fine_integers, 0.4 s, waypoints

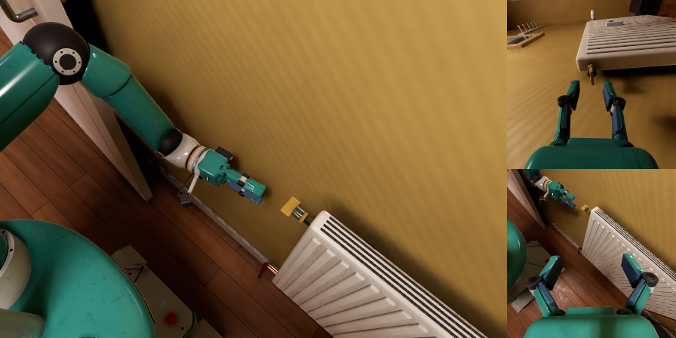R 270 -432 997, 67 44 -60, 67 -71 22, 96. L 516 -122 774, 18 -98 1, 12 1 -99, 41. Camera 258 -270 1429, 40 26 -88, 65 -76 7
26994,-43165,99706,-24472,-11362,-13285,9598,51607,-12237,77447,-543,20716,-20702,4051

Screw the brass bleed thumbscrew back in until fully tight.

26935,-43165,99727,-24477,-11361,-13295,9600,49203,-10460,77455,-2572,20898,-20897,4051
